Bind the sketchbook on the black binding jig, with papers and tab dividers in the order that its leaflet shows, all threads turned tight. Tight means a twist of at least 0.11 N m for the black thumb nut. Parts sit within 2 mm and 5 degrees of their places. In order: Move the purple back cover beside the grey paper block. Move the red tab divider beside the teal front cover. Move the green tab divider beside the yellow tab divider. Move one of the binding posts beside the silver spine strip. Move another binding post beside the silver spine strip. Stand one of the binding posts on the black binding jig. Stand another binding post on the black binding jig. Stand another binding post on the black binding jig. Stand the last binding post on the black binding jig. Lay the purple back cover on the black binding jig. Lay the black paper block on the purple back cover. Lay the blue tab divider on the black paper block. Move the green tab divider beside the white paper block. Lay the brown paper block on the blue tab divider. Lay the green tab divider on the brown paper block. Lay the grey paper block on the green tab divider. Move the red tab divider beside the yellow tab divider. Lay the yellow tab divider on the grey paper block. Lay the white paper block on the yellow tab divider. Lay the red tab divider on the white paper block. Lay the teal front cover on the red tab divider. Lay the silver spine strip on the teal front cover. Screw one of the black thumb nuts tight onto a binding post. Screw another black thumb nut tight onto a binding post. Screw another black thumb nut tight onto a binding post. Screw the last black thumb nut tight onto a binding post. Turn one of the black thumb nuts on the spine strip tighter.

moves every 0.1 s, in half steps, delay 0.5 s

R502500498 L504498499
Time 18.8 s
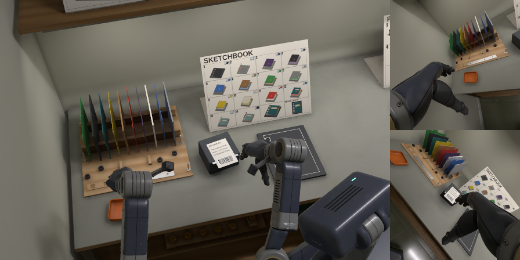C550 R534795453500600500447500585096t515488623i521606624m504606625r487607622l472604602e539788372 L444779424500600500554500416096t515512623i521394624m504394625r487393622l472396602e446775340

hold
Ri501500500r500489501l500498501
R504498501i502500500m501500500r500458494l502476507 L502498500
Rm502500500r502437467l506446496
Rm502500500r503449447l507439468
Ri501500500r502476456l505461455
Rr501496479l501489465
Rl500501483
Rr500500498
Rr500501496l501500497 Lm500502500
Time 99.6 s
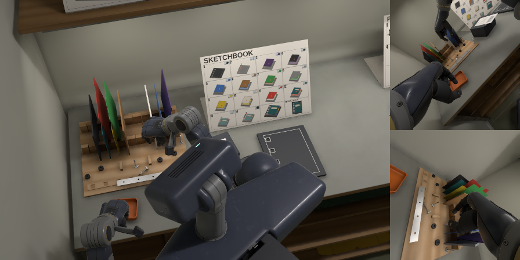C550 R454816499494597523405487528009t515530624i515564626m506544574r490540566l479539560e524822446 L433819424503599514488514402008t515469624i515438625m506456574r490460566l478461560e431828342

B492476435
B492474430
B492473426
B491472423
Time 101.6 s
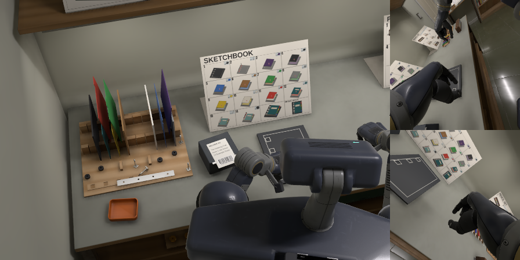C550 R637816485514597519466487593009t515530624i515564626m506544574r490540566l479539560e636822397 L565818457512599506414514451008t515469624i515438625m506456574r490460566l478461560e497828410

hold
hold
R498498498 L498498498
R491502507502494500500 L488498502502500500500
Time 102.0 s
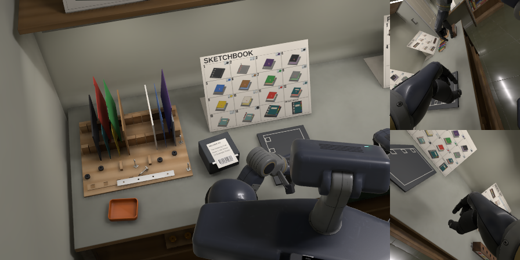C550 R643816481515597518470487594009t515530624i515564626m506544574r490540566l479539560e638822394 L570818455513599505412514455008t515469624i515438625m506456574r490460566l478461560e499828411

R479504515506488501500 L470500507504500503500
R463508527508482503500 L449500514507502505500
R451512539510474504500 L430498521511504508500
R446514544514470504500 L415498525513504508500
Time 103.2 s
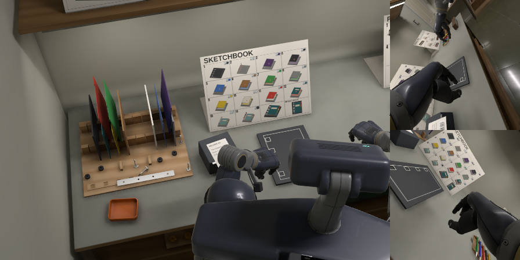C550 R625821497501594534441473576009t515530624i515564626m506544574r490540566l479539560e636821398 L541818465504598519409512460008t515469624i515438625m506456574r490460566l478461560e497830403

R448514544514470504500 L408514528518504513500
R448514544513470506500 L409516526518504513500
R451514543513472506500 L411520526520504515500
R462510533512478504500 L412522529520506515500
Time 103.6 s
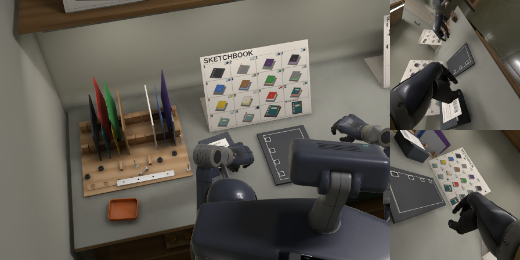C550 R612824508488590542426464557009t515530624i515564626m506544574r490540566l479539560e636817405 L520819473497595530407509464008t515469624i515438625m506456574r490460566l478461560e493829401

R477506519508486501500 L416522529518506513500
R489502506504492501500 L436524532515502510500
R498498500 L460528536509500506500
L479524533
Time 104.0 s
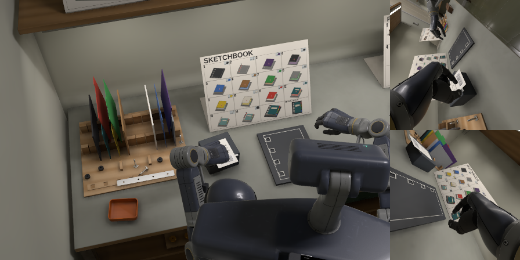C550 R600828519475585546417457535009t515530624i515564626m506544574r490540566l479539560e633810416 L500822480490589544405505468008t515469624i515438625m506456574r490460566l478461560e492829399

L490516525
L498508514
hold
hold
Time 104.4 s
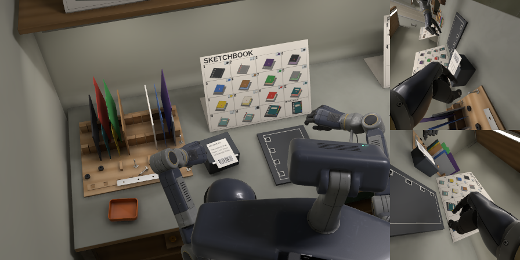C550 R595829523469583547414454524009t515530624i515564626m506544574r490540566l479539560e632807420 L483828488484582554404501471008t515469624i515438625m506456574r490460566l478461560e489828400

hold
hold
hold
hold
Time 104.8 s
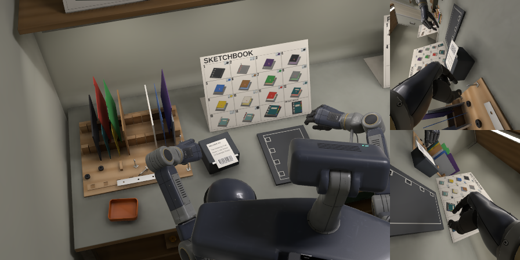C550 R595829523469583547415454524009t515530624i515564626m506544574r490540566l479539560e632807420 L481831493484582555404501471008t515469624i515438625m506456574r490460566l478461560e488827401

R502500498 L503498496
L505496497
hold
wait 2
L498508498
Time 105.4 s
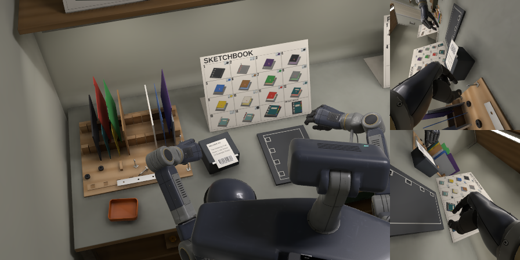C550 R595829523469583547415454525009t515530624i515564626m506544574r490540566l479539560e632807420 L481831493484582555404500471008t515469624i515438625m506456574r490460566l478461560e488828401

L498518498
L496528499
L496534499
L498534498
L500532498
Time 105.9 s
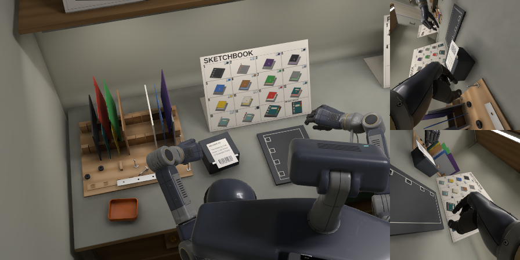C550 R595829523469583547415454525009t515530624i515564626m506544574r490540566l479539560e632807420 L482831493484582555404500471008t515469624i515438625m506456574r490460566l478461560e489828401

L500526498
L502520498
L500510498
hold
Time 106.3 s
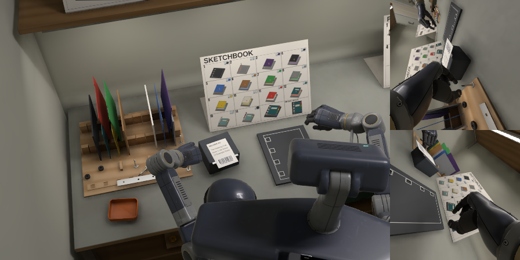C550 R595829523469583547415454525009t515530624i515564626m506544574r490540566l479539560e632807420 L481838493484582555404501471008t515469624i515438625m506456574r490460566l478461560e492829399

hold
hold
L502498498t500494500i500504500
Le492498497
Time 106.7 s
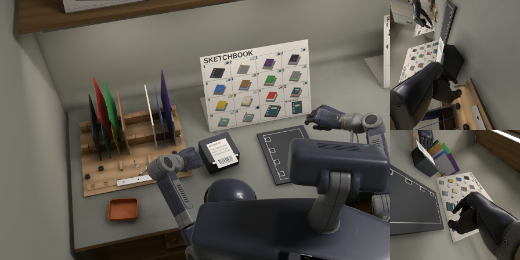C550 R595829523469583547415454525009t515530624i515564626m506544574r490540566l479539560e632807420 L481844493484582555404501471008t515469624i515438625m506456574r490460566l478461560e494829398

Li501505500
Lt500497499i500503499
Lt501493498i501507498m500500498r500500498l501500498
Lt500499500i500501500m500501500r500500499l501500500
Lt500496499i500504499m500501499r500500499l500500499
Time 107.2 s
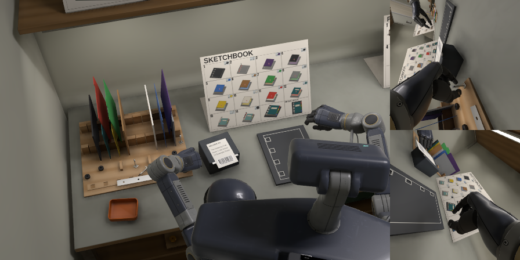C550 R595829523469583547415454525009t515530624i515564626m506544574r490540566l479539560e632807420 L481844493484582555404500472002t515465625i516440625m506456574r490460566l478461560e493829398

Lt500495498i501505498m500500497r500500497l500500497
Lt500502501i500498501m500500501r500500501l500500501
hold
Lm500500502l500500502
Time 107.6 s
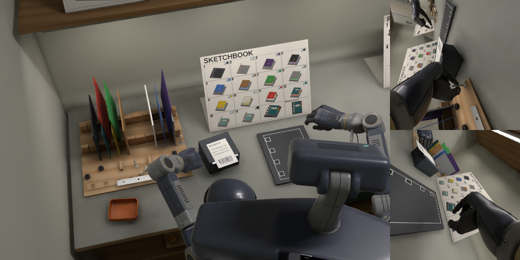C550 R595829523469583547415454525009t515530624i515564626m506544574r490540566l479539560e632807420 L481844493484582555404500471000t516460623i516446624m506456573r490460565l479461559e493829398

Lt500499500i500501500m500500501
Lt500494500i500505500
hold
Lt500497500
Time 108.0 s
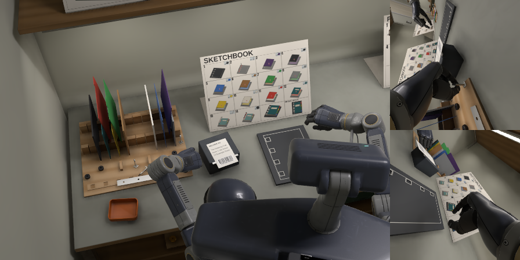C550 R595829523469583547415454525009t515530624i515564626m506544574r490540566l479539560e632807420 L481844493484582555404500471000t515461624i516445625m506457574r490460565l479461559e493829398

Lt500495498i501506498m500500499r500500499
Lt501490496i502511496m500500497r500500497l501500498
Lt501489496i502511496
Lm500500497
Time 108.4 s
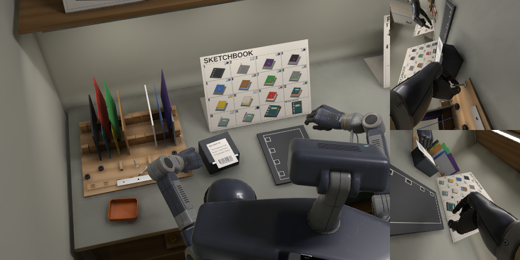C550 R595829523469583547415454525009t515530624i515564626m506544574r490540566l479539560e632807420 L481844493484582555404500471000t515459625i516446626m506457574r490460566l479461559e493829398

Lt501494498i501507498m500500499
Lt501503499i500498499m500500501r500500501l500500501
Lt500510500i499491500m500500503r500500502l500500502
Lt500511500i498489500m500500503
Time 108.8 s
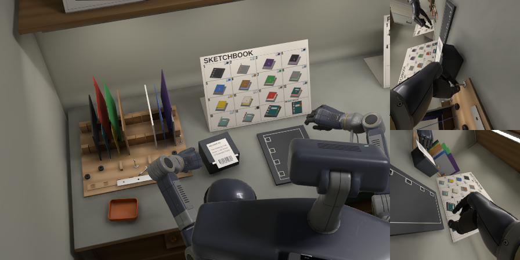C550 R595829523469583547415454525009t515530624i515564626m506544574r490540566l479539560e632807420 L481844493484582555404500471000t515457624i517448625m506457572r490460564l479461558e493829398

Li499491500r500500502
hold
Lt500501500
hold
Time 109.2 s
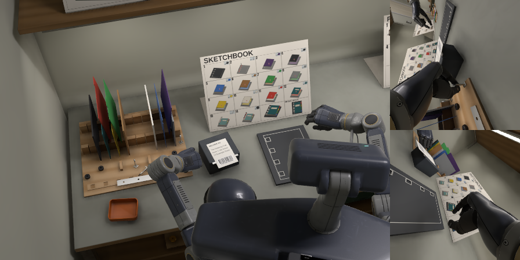C550 R595829523469583547415454525009t515530624i515564626m506544574r490540566l479539560e632807420 L481844493484582555404500471000t515461624i517446625m506457572r490460564l479461558e493829398

hold
hold
hold
L501498492
L502496488
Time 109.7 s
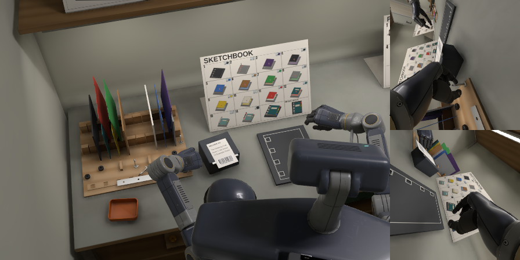C550 R595829523469583547415454525009t515530624i515564626m506544574r490540566l479539560e632807420 L481844493484582555404500471007t515469624i516437625m506457574r490460566l479461559e493829398

L504496488
L504498488
L501498492
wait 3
Lt500495500i500503500
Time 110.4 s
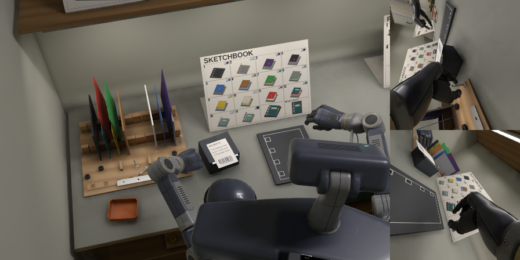C550 R595829523469583547415454525009t515530624i515564626m506544574r490540566l479539560e632807420 L481843491484582555404500471007t515469624i516437625m506457574r490460566l479461559e495830397

hold
Li500504500
Lt500497500i500504500
Li500501500
Lt501494498i501505498m500500498r500500498l500500499
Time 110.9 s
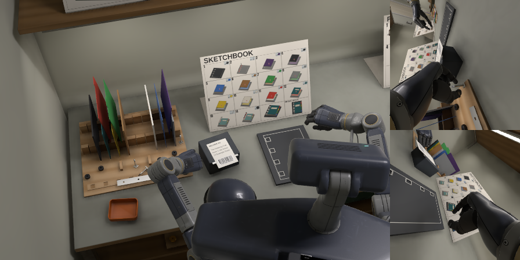C550 R595829523469583547415454525009t515530624i515564626m506544574r490540566l479539560e632807420 L481843491484582555404500471007t515469624i516437625m506457574r490460566l479461559e495830397

Lt500499500i500501500m499500500r499500500l500500501
Lt500496499i500504499m500500499r500500499l500500499
Lt500495498i501506498m500500497r500500497l500500497
Lt500497499i500503499l501500497
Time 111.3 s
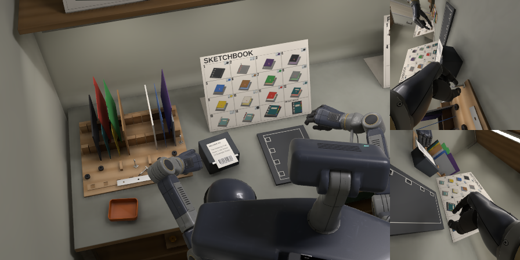C550 R595829523469583547415454525009t515530624i515564626m506544574r490540566l479539560e632807420 L481843491484582555404500471000t515464624i516442625m506457574r490460566l479461559e495830397

Lt500499500m500500497r500500497l501500497
Lm500500497r500499498l500499498
Lt500503501i500497501m500500504r500500504l500500503
Lt500499500i500500501m500500504r500500504
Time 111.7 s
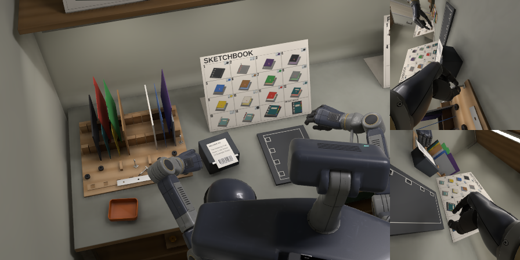C550 R595829523469583547415454525009t515530624i515564626m506544574r490540566l479539560e632807420 L481843491484582555404500471000t515461624i516444625m506457573r490460565l479461559e495830397

Lt500503501i499497502m500500502r500500502l500500502
Lm500500502r500500501l500500501
Li500499500m500500501
Lt500501500
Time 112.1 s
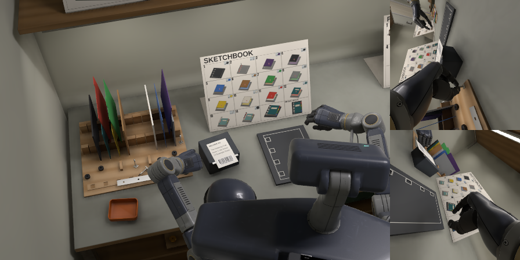C550 R595829523469583547415454525009t515530624i515564626m506544574r490540566l479539560e632807420 L481843491484582555404500471000t515460624i517446624m506456569r490460561l479460555e495830397

hold
hold
hold
hold
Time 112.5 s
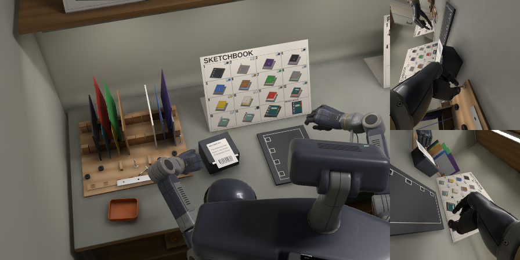C550 R595829523469583547415454525009t515530624i515564626m506544574r490540566l479539560e632807420 L481843491484582555404500471000t515463624i516443626m506457573r490460565l479461559e495830397

Lt500495500i500504500
hold
Lt500495500i500505500
Lt500498499
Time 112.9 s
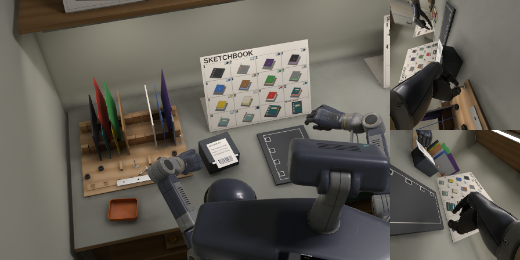C550 R595829523469583547415454525009t515530624i515564626m506544574r490540566l479539560e632807420 L481843491484582555404500471000t515463624i516444625m506457574r490460566l479461559e495830397

Lt501493498i502508498m500500499r500500499l500500499
Lt501489496i502512495m500500497r500500497l501500497
Li502511496
Lm500500497r500500497l501499497
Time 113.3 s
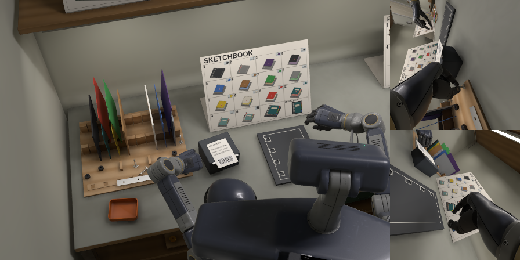C550 R595829523469583547415454525009t515530624i515564626m506544574r490540566l479539560e632807420 L481843491484582555404500471000t515460625i516446626m506457574r490460566l479461559e495830397

Lm500500497r500500497l501500498
Lt501492497i501509496m500500498r500500498l500500499
Lt501499499i500501499m500500501r500500501l500500501
Lt501508500i499492500m500500504l500500502
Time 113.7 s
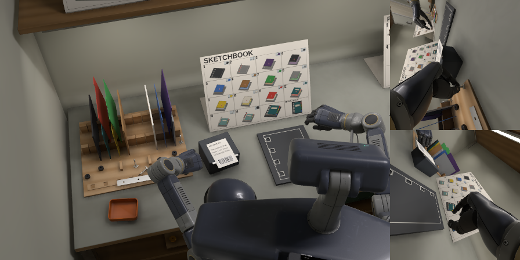C550 R595829523469583547415454525009t515530624i515564626m506544574r490540566l479539560e632807420 L481843491484582555404500471000t515458624i517449625m506457572r490460563l479461557e495830397

Lt501511500i499489500m500500505r500500502
Lr500500502l500500502
Lr500500502
Ll500500502
Lr499500502
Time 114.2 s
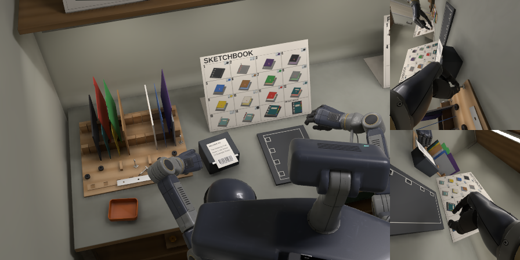C550 R595829523469583547415454525009t515530624i515564626m506544574r490540566l479539560e632807420 L481843491484582555404500471000t515459624i516447625m506457570r491460562l479461556e495830397

hold
Ll500500501
hold
hold
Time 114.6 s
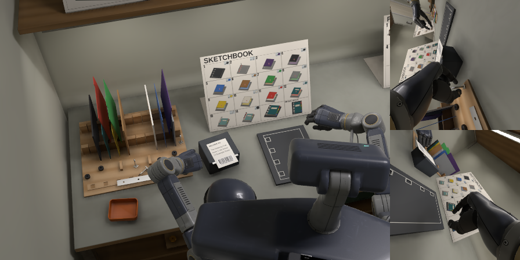C550 R595829523469583547415454525009t515530624i515564626m506544574r490540566l479539560e632807420 L481843491484582555404500471007t515469624i516437625m506456574r491460565l479461559e495830397

L498498502
L497498506
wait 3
Lt499496500i500505500
hold
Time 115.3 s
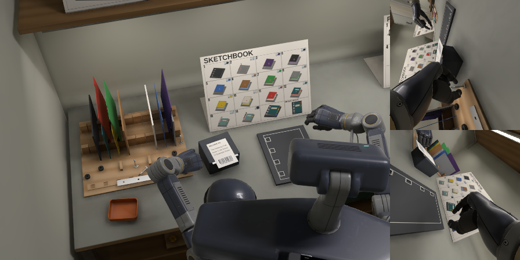C550 R595829523469583547415454525009t515530624i515564626m506544574r490540566l479539560e632807420 L481843492484582555404500471008t516469624i516437625m506456574r490460566l478461560e494829397

Li500505500
Lt500497500
Lt500501500
Lt501496499i501506498m500500499r500499499l500500499
Lt500498500i500501500m499500500r500499500l501500500
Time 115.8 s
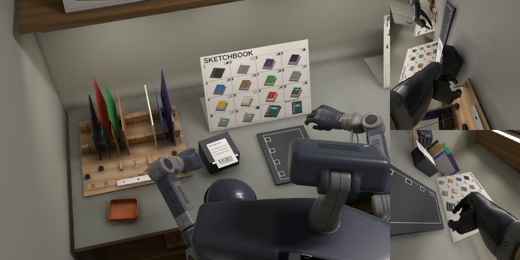C550 R595829523469583547415454525009t515530624i515564626m506544574r490540566l479539560e632807420 L481843492484582555404500471003t515467624i516441626m506456574r490460566l478461560e494829397

Li500502500m500500499
Lt501495499i501505499m500500498r500500498l501500498
Lt501491497i502509496m500500497r500500497
Lt501493498i501508497m500500497
Lt500495498i500505498m500500497r500500497l500500497
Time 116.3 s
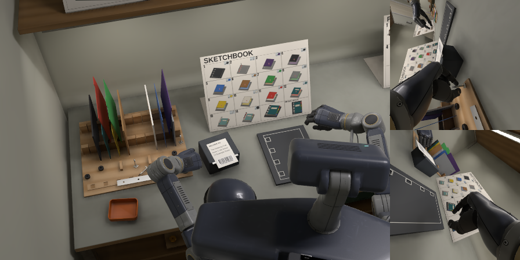C550 R595829523469583547415454525009t515530624i515564626m506544574r490540566l479539560e632807420 L481843492484582555404500471000t515464624i516445625m506456574r490460566l478461559e494829397

Lt501494498i501506498m500500497r500500497
Lt501493498i501507498m500500497
Lm500500497r500499497l501499498
Lt501492498i501508498m500500497l501499498
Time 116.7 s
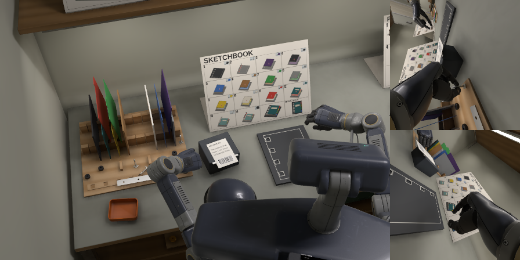C550 R595829523469583547415454525009t515530624i515564626m506544574r490540566l479539560e632807420 L481843492484582555404500471000t515462624i517447625m506456572r490460564l479461558e494829397

Li501508497m500500497r500499497l500499498
Lm500500497l500500498
Lt501491497i501509497r500499498l500499498
Lt501492498i501506498m500499498
